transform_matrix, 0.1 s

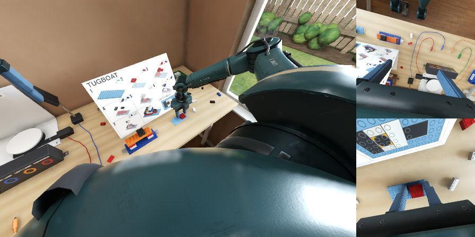R 427 -327 801, -1 0 -100, 1 -100 0, 41. L 426 143 1171, 0 0 -100, 0 100 0, 110. Base. Head -37 54. Camera 88 -45 1348, 47 -36 -80, -61 -79 0
right matrix: 1.000 0.009 -0.006 0.427 0.009 -1.000 0.000 -0.327 -0.006 0.000 -1.000 0.801; gripper: 0.041
left matrix: -1.000 -0.002 -0.001 0.426 -0.002 1.000 0.000 0.143 0.001 0.000 -1.000 1.171; gripper: 0.110
base: 0.000 0.000 0.000
head: -0.653 0.934

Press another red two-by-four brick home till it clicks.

right matrix: 1.000 0.000 -0.006 0.426 0.000 -1.000 0.000 -0.327 -0.006 0.000 -1.000 0.810
